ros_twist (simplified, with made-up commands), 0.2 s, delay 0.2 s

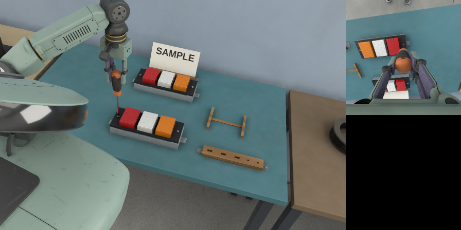R 640 129 226, 0 0 -100, -8 100 0, 31. Base. Camera -64 -344 894, 67 25 -70, 43 -90 10

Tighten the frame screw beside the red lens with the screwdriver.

twist: {linear: {x: -0.006, y: 0.005, z: 0.002}, angular: {x: 0.00, y: 0.00, z: 2.19}}
gripper: {position: 0.000}
cmd_vel: {linear: {x: 0.000, y: 0.000}, angular: {z: 0.00}}
